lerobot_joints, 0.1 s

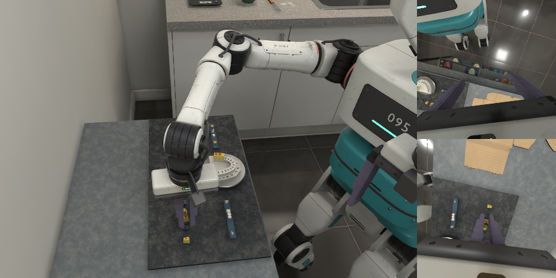R joints 101 23 -102 69 -78 86 -25, 565 -143 920, 0 0 -100, 94 -34 0, 13. L joints 121 39 -82 115 124 -103 82, 322 137 1093, 0 0 -100, 0 100 0, 128. Torso joints 317. Camera 746 226 1584, -38 -61 -70, -86 51 3
{"right_j1.pos": 101.0, "right_j2.pos": 22.7, "right_j3.pos": -102.1, "right_j4.pos": 69.3, "right_j5.pos": -77.7, "right_j6.pos": 86.2, "right_j7.pos": -24.9, "right_grip.pos": 10, "left_j1.pos": 121.1, "left_j2.pos": 39.1, "left_j3.pos": -82.3, "left_j4.pos": 115.4, "left_j5.pos": 124.4, "left_j6.pos": -102.9, "left_j7.pos": 82.0, "left_grip.pos": 100, "t1.pos": 316.7}

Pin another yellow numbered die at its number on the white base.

{"right_j1.pos": 104.4, "right_j2.pos": 28.2, "right_j3.pos": -100.2, "right_j4.pos": 77.5, "right_j5.pos": -76.8, "right_j6.pos": 89.4, "right_j7.pos": -33.4, "right_grip.pos": 6, "left_j1.pos": 121.2, "left_j2.pos": 39.0, "left_j3.pos": -82.3, "left_j4.pos": 115.4, "left_j5.pos": 124.4, "left_j6.pos": -102.9, "left_j7.pos": 82.0, "left_grip.pos": 100, "t1.pos": 316.7}
